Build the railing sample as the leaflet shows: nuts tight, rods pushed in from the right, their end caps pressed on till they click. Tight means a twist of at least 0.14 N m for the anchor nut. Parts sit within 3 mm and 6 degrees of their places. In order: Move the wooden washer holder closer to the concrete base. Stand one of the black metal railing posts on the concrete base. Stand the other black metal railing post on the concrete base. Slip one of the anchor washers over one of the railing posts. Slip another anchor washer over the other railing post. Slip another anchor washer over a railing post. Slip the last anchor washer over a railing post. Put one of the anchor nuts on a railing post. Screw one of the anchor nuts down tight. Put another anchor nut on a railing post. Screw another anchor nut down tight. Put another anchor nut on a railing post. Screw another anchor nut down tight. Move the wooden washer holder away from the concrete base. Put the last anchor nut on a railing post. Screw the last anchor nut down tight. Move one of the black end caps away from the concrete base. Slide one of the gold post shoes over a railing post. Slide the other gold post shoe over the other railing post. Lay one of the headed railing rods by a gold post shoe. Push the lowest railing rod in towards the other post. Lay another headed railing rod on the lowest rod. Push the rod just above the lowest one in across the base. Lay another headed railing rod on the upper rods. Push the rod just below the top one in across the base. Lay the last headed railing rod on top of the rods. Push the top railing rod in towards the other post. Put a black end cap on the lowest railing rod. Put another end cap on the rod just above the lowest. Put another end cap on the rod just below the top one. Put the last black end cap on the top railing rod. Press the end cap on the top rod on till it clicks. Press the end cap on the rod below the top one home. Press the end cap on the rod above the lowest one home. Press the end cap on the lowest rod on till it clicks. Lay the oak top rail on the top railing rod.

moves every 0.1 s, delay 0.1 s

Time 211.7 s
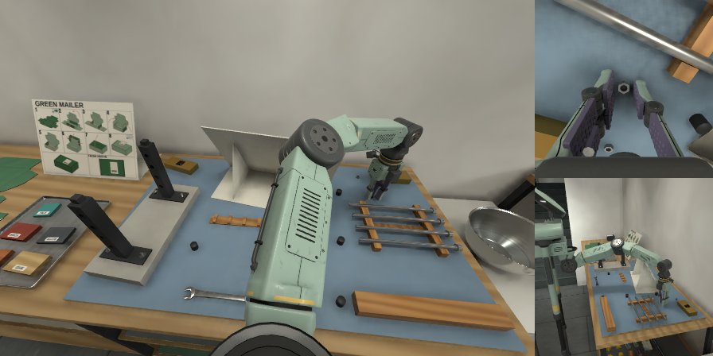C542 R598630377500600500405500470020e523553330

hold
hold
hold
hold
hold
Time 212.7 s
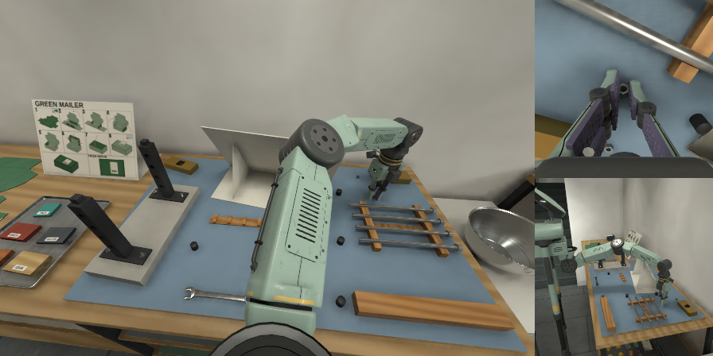C542 R598630377500600500405500470011e523553329

R493474485500501500500e484483498
R487470474500502500500e471484500
R481467466499502501500e463490501
R478468464499502501500e462497502
R477469463499502501500e462502502
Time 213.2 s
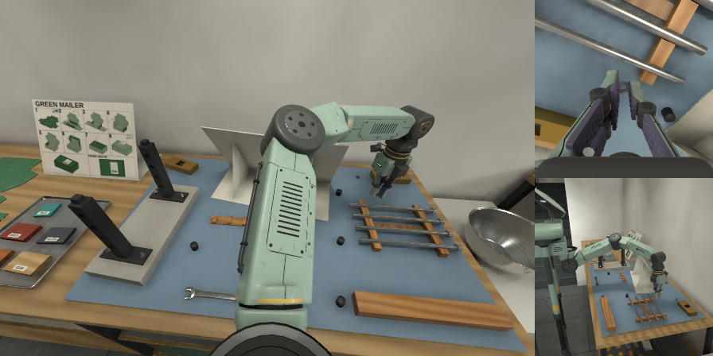C542 R594618369500600501404500472011e511546329

R474470463499502502500e464509503
R471471463499502502500e466506500
R469472464499502502500e467494494
R467473464499502502500
R466476466499502501500
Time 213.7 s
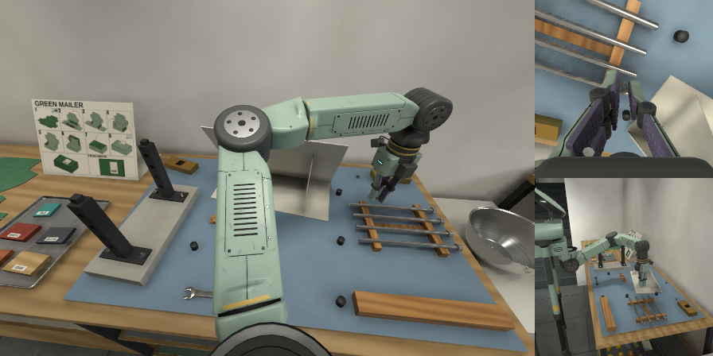C542 R578599347498600502403499476011e490545328

R463478466499502501500
R461479467498502502500
R460481468498502502500
R458484470499502502500
R456486472499502502500e461501480
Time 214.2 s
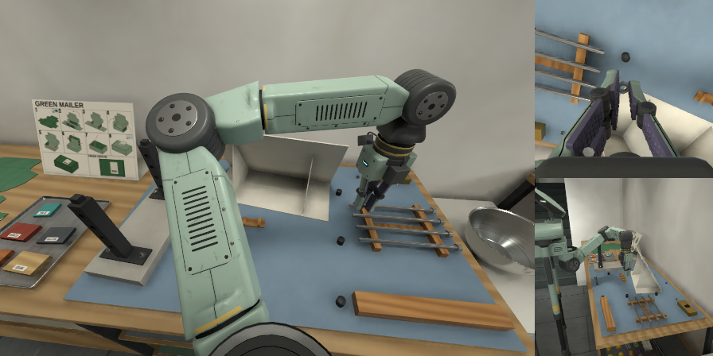C542 R557587329497600502402497480011e470538319

R454487472499502501500e459506478
R452490474499502501500e459508475
R451492476499502502500e459508471
R450494478498502502500e459508466
R450496480498502502500e460512464
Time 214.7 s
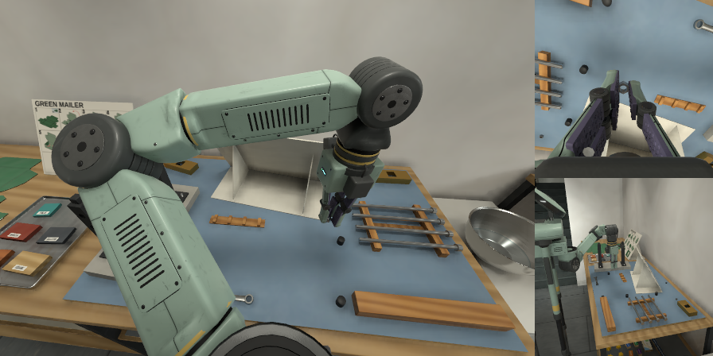C542 R532581314495600502401496483010e447540305

R448499482499502502500e459512456
R448501484499502502500e461504442
R447503486499502501500e465505435
R446505488499502501500e469507430
R447507491499502501500e478505428
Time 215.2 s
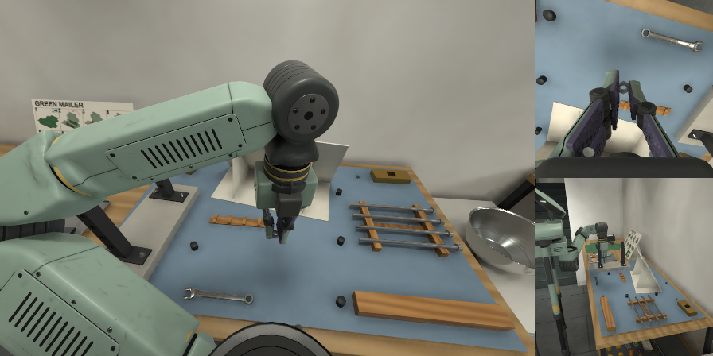C542 R504581305493600502401494487010e425545277

R447510493500502502500e486503426
R447512495500502502500e494501428
R448513497500502502500e501499433
R447516500500502501500e504503441
R448517502500503501500e506504453
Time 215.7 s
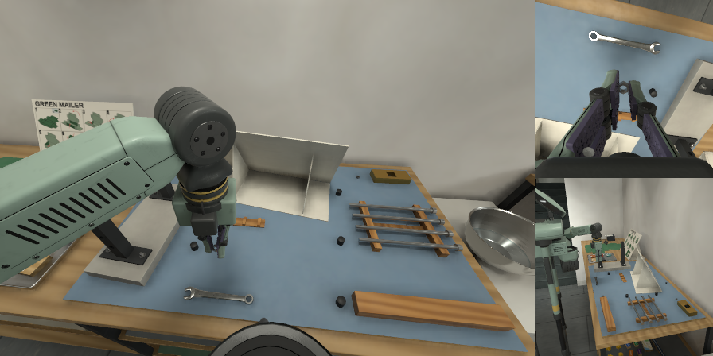C542 R475587301492600501401492491010e419548238

R449519504e505507465
R449521506501502502500e507503473
R451523509501502502500e503507481
R452524511501502502500e499513491
R453526514500502502500e494519498
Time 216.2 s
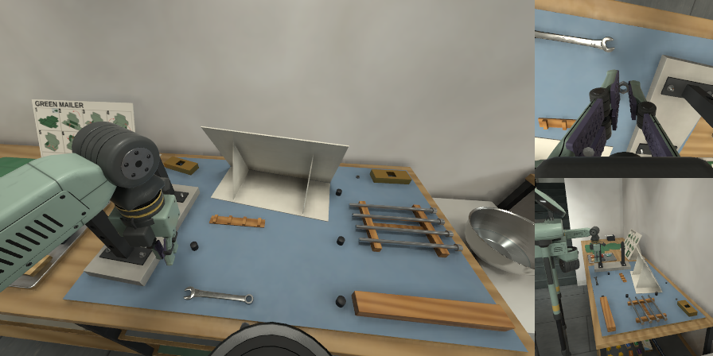C542 R447598304490600501401491495010e421551219

R456527515500502502500e493520503
R461525515501502502500e494518505
R467522514501502502500e495514506
R477517511e496510506
R485512508e498505505
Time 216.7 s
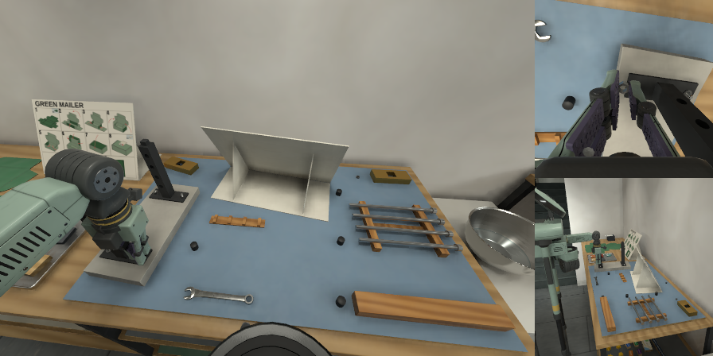C542 R427610310489599502401489498010e418561221

R492506505
hold
R499500501
hold
hold
hold
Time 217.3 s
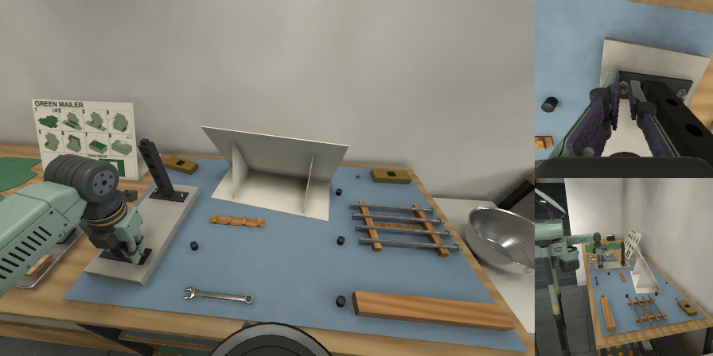C542 R420614313488599502401488499010e417562222

R500503505
R500506508500501500500
R501508509
R501507507
R500506503
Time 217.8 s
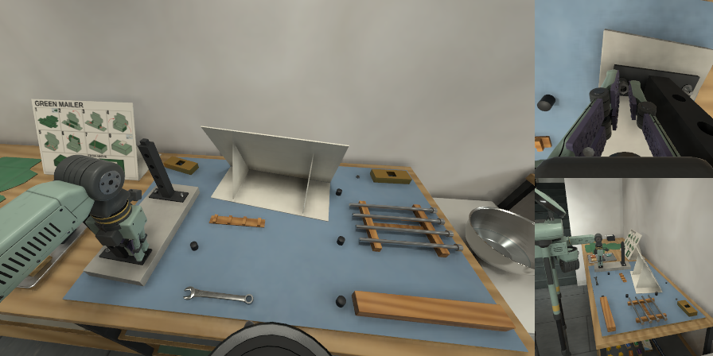C542 R421617316488599502401488500010e417563225

R499506501
R500505500
hold
hold
R500501500500500500510
R500501500500500500507
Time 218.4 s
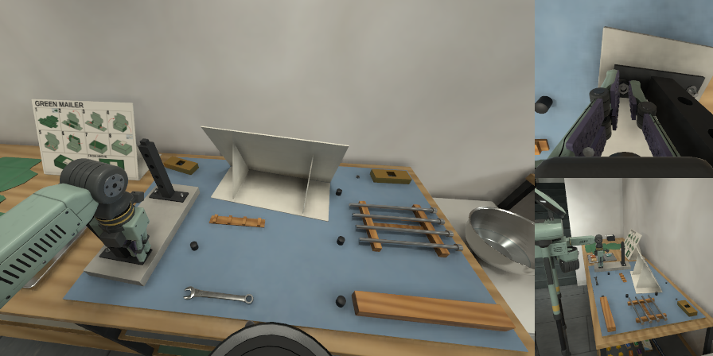C542 R421619316488599502401488500010e416564225

hold
hold
R500500501
R500501503501500503500
R501501504501500506500
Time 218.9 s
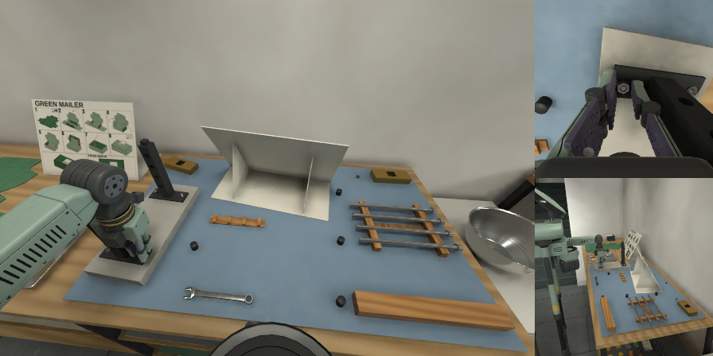C542 R421619316488599502401488500018e416564226

R501500503501500505500
R501500501
hold
hold
R500500500500500500495
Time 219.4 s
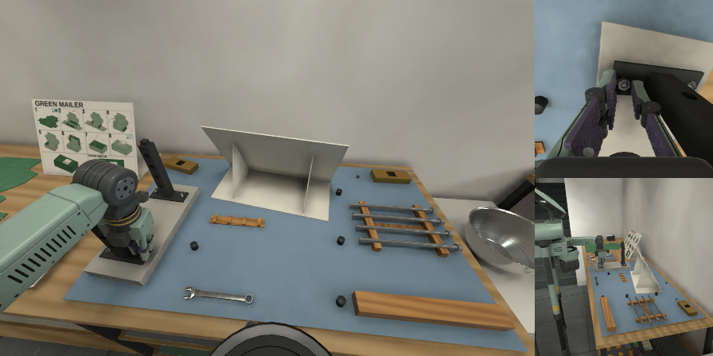C542 R421619318482598504402482499018e416563226

hold
hold
hold
R500500500500500500497
hold
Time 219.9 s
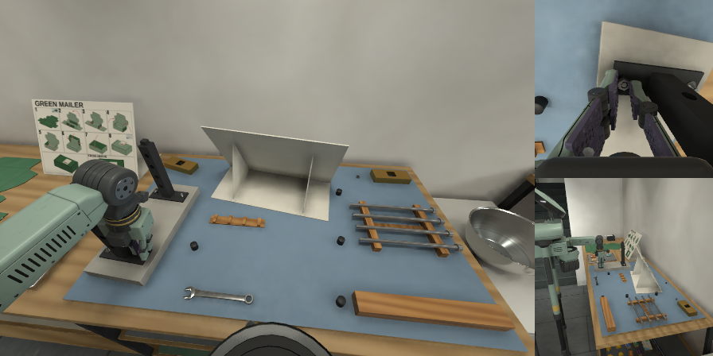C542 R421619318482598504402482499013e416563226

R500500500499504500496
R501500500496521501509
R502501499492540501500
R502501499491549502500
R501501499491551502500
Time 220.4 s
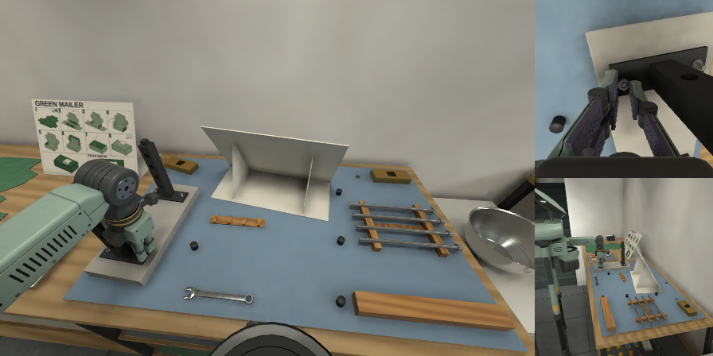C542 R421620317482598503410482540013e416563227

R501500499490551501500
R501500499490550501500
R500500499491550502500
R500500499491551502500
R499500499491552502500e499506497
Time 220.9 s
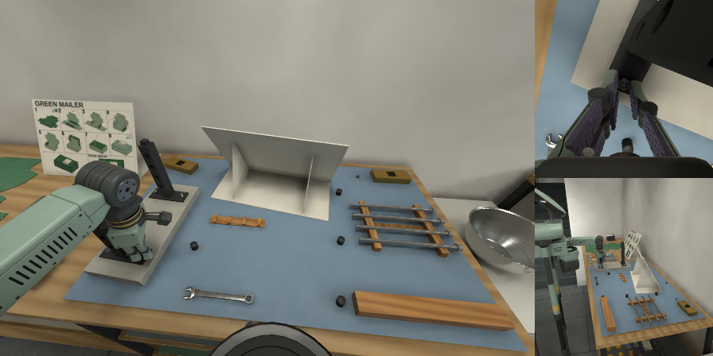C542 R422620316482598503483494598013e416563226

R499500499491551502500
R499500499491551502500
R499500499491551502500
R499500500491550502500
R499500500490552502500
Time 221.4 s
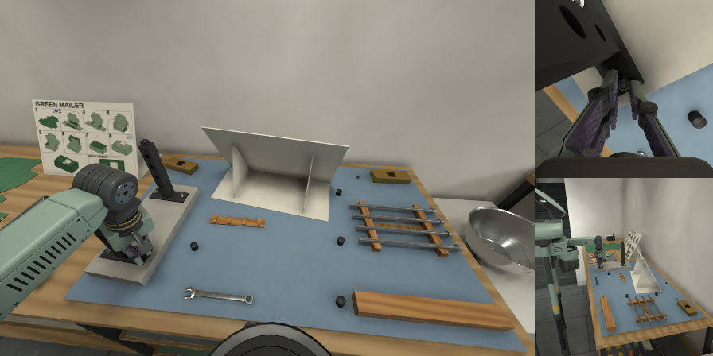C542 R422620315482598503571511570013e416565225

R499500500490552502500
R499500500491547501500
R499500500495530501500
R500500501499507500510
R501500501504480499504e500502501
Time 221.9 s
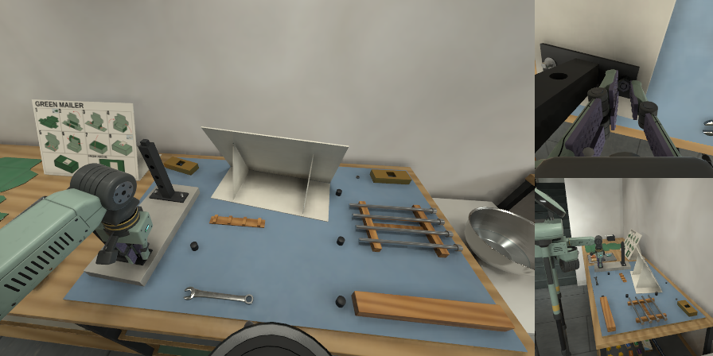C542 R421620315482598503598518501013e416564224

R502501500507459499500
R502500500509450499500
R501500501509449498500
R501500502509449498500e498504502
R501500502509450498500
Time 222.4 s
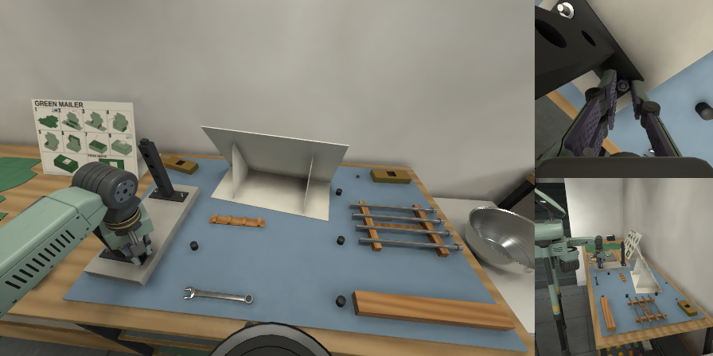C542 R422620316482598503567510573017e416563225

R501501502510450499500
R500501501509449499500
R500499501509450498500
R500499502509450498500
R499500502510449499500
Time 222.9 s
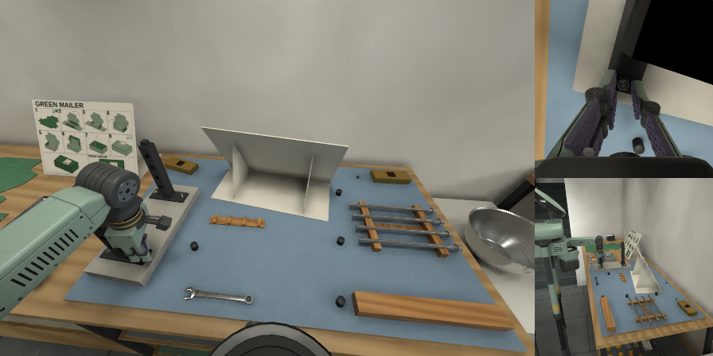C542 R422620317482598503478493597017e416564226

R499500502509450499500
R499500501509449498500
R498500501510449498500
R498500500510449499500
R498499500509453499500
